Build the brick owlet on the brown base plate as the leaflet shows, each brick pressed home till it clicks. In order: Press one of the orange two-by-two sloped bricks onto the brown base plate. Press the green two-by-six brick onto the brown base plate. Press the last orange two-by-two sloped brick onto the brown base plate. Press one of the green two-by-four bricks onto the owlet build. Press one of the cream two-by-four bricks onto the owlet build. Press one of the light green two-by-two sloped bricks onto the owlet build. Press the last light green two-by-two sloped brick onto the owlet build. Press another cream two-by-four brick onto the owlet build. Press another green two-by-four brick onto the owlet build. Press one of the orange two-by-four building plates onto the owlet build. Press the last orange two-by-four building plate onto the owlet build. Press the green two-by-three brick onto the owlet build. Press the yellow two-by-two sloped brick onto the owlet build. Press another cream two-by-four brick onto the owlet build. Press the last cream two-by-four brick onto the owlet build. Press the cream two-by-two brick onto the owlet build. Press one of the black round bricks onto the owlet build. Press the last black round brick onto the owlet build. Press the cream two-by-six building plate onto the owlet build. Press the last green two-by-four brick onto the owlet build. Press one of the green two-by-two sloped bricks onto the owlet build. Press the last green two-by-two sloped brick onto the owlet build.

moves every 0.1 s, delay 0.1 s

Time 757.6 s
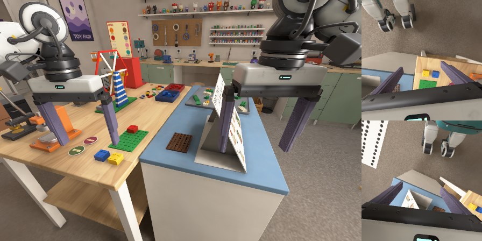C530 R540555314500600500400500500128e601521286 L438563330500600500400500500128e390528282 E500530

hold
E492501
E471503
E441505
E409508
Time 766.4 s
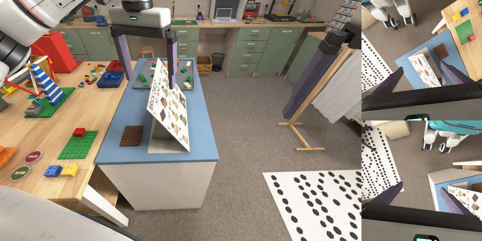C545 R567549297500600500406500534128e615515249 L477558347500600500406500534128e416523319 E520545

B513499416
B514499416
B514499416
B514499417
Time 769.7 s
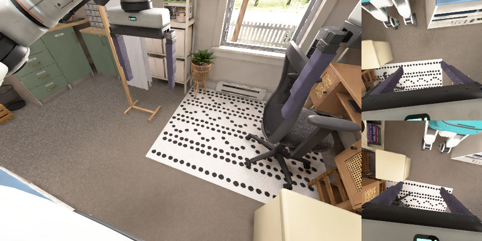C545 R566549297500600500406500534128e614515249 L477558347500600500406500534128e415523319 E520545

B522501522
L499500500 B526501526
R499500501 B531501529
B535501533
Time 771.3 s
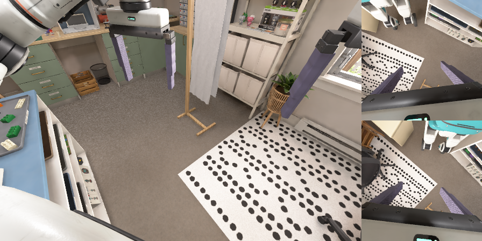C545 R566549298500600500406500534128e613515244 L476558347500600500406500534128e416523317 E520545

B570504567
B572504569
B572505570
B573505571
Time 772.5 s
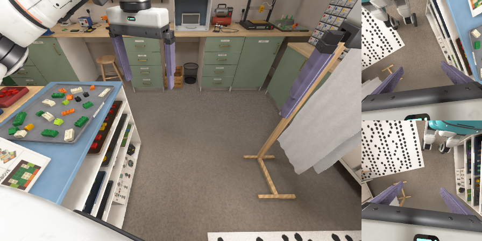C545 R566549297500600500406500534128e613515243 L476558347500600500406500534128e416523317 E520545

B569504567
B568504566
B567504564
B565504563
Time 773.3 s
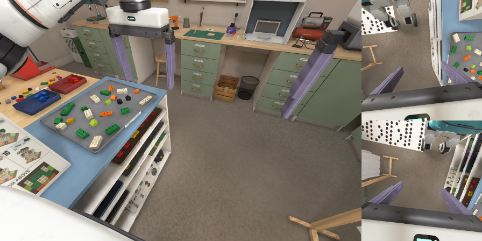C545 R566549297500600500406500534128e614515250 L476558347500600500406500534128e415523318 E520545

L500500500 B551502550
B548502547
B545502543
B542501540
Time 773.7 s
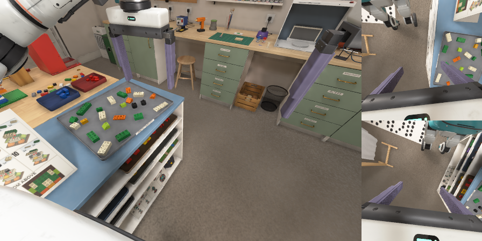C545 R566549297500600500406500534128e614515246 L476558347500600500406500534128e415523317 E520545

L500500500 B538501537
B534501533
B530501529
B526500525
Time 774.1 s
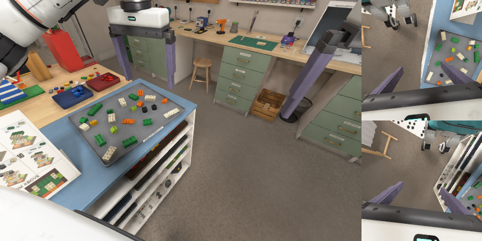C545 R566549297500600500406500534128e614515247 L476558347500600500406500534128e415523318 E520545

R501500499 B522500522
B518500518
L501500499 B514500513
B510500509
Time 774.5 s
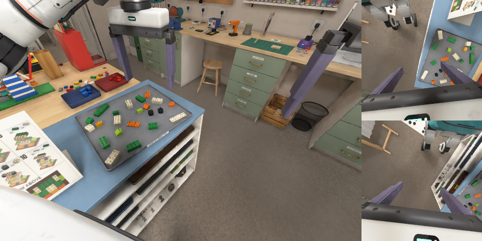C545 R566549297500600500406500534128e614515248 L476558347500600500406500534128e415523318 E520545

B506500505
L500499500 B502500504
B500500509
B499500521
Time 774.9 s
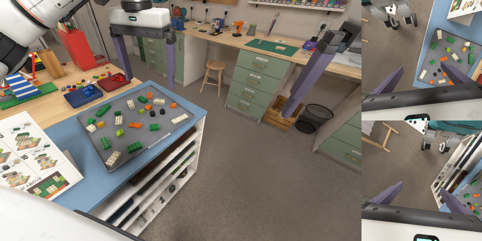C545 R566549297500600500406500534128e614515250 L477558347500600500406500534128e415523319 E520545

L499500500 B500500534
L498501500 B500500545
R499500501 B500500554
L499500500 B500500562
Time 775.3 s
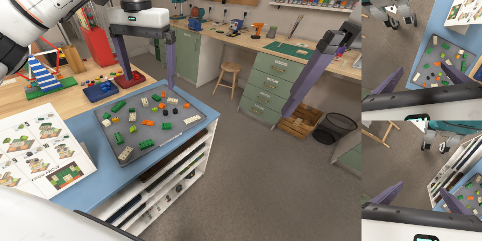C545 R566549297500600500406500534128e615515247 L476558347500600500406500534128e417523320 E520545

R499499500 B501500569
L499500500 B501500573
B500500575
B500500575
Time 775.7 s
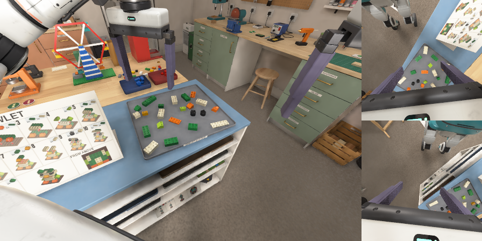C545 R566549298500600500406500534128e615515246 L476558347500600500406500534128e418523321 E520545

B500500573
B500500568
B500500562
B500500555
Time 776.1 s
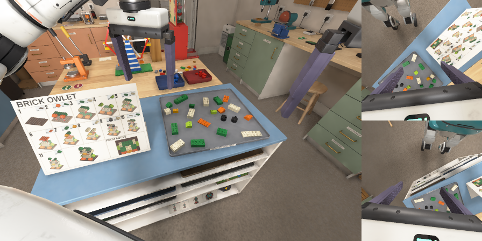C545 R566549297500600500406500534128e615515247 L476558347500600500406500534128e417523320 E520545

B500500545
L501500500 B500500534
B500500522
R501501499 B500500510
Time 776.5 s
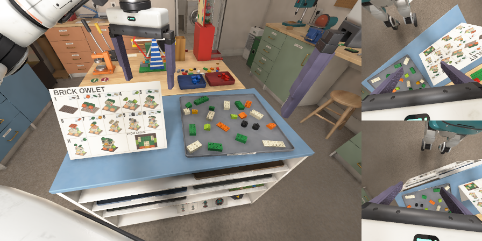C545 R566549298500600500406500534128e614515249 L476558347500600500406500534128e416523319 E520545

L502500500
hold
R501500500
hold
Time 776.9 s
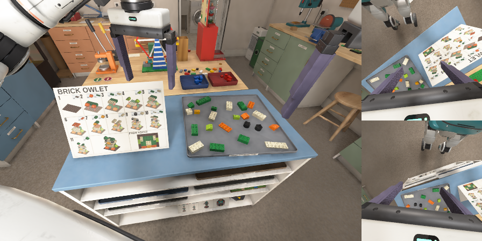C545 R566549297500600500406500534128e614515250 L477558347500600500406500534128e415523319 E520545

hold
hold
hold
B502500495
B507500485
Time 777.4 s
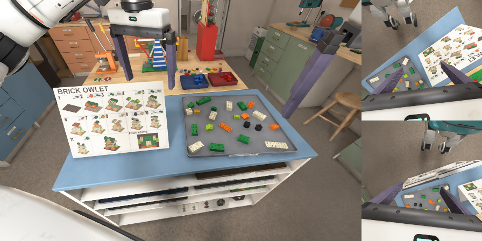C545 R567549297500600500406500534128e614515250 L477558347500600500406500534128e415523319 E520545

B513500472
R502501501 L502501501 B518499459
L502501501 B522499449
L502500500 B526499440
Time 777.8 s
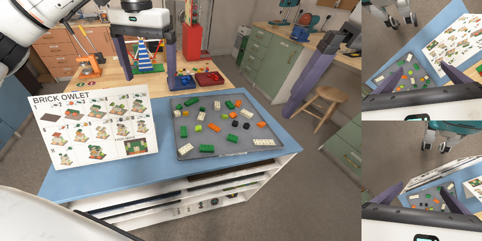C545 R567549297500600500406500534128e613515251 L477558347500600500406500534128e413523316 E520545

R501500499 B530498433
B532498429
B533498426
L501500500 B533498425
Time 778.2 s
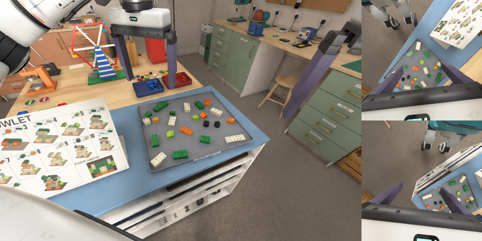C545 R567550297500600500406500534128e613516251 L477558347500600500406500534128e412523315 E520545

B532497427
B530498432
B527498438
L499499499 B523499446
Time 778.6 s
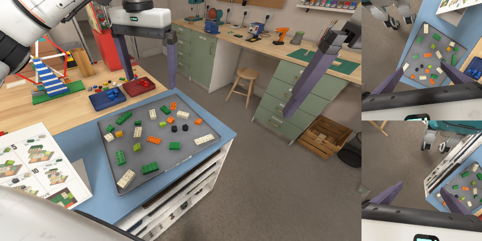C545 R567550297500600500406500534128e614516249 L477558347500600500406500534128e416523319 E520545

B519499456
R499500500 L499499499 B514499467
B509500480
L498500499 B504500492
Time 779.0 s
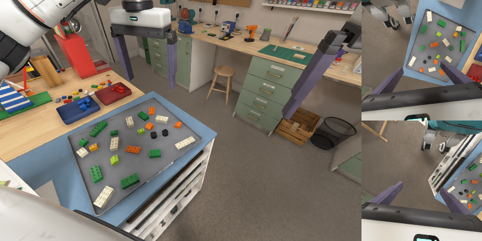C545 R567550297500600500406500534128e614516249 L477558347500600500406500534128e415523319 E520545

R498499500
hold
L500500500
hold
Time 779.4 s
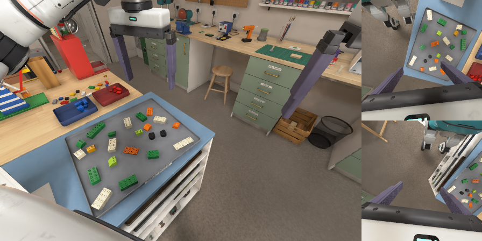C545 R567549297500600500406500534128e614516250 L477558347500600500406500534128e415523319 E520545

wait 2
L501504502500498500460
L502509504500495500460e499497499
L504516508500490500460e498495498
L505522511500486500500e498494498
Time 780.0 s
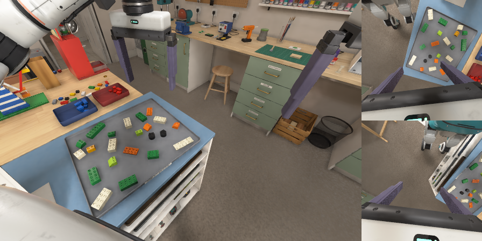C545 R567549297500600500406500534128e614515250 L477560348500600500405500531128e415523319 E520545

L506528513500483500460e500495499
L507531514501482499460e502500501
L507532515501481499463e504507503
L507532515500481500500
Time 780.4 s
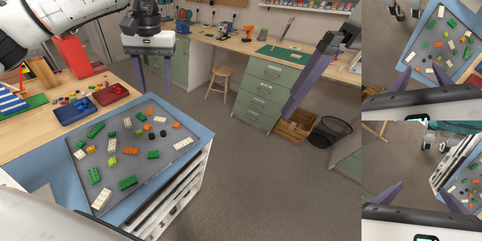C545 R567550297500600500406500534128e614516250 L480572353500600500400500506061e415522318 E520545

L507531515500481500500
L507531515501481500500
L507532515501481499500
L507532515501481499500
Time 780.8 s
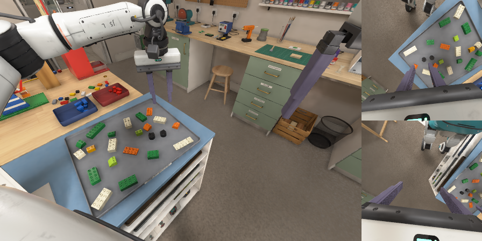C545 R567550297500600500406500534128e614516250 L482586360499600500403499477045e419527321 E520545

L506532515500481500500
L507532515500481500500
L507532515501481500500
L507531515501481500500
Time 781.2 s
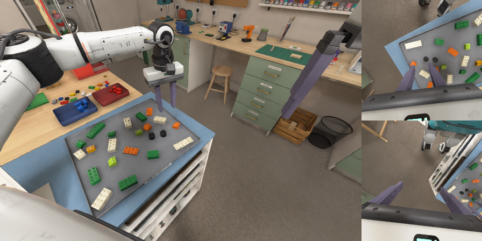C545 R567550297500600500406500534128e614516250 L485599366500600499412499453045e425533323 E520545

L507531515501482499500
L507531515501482499500
L507532515500481500500
L507532515500481500500
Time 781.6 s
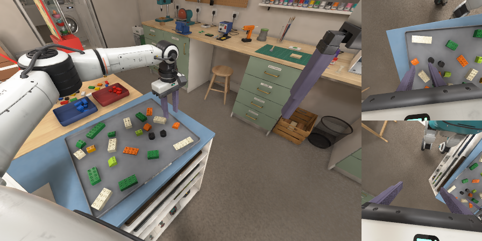C545 R567550297500600500406500534128e614516250 L488613372500600500429500429045e432540324 E520545

L507530515501482500500
L506528513501484500500
L504525510501488500500
L503520507501491500500
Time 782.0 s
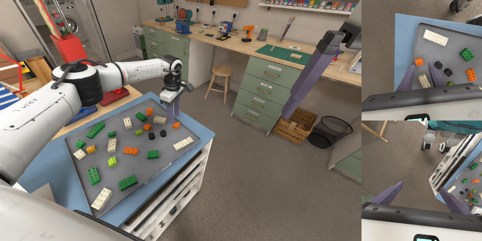C545 R567550297500600500406500534128e614516250 L491628379500600499454499411045e443547324 E520545

L502512504
L501505502
hold
L500501500
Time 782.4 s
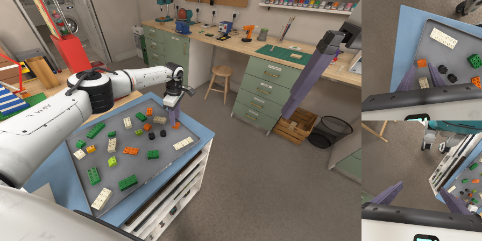C545 R567550297500600500406500534128e614516250 L492634381500600500462500408045e447551323 E520545

hold
hold
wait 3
L501504499
L502508497
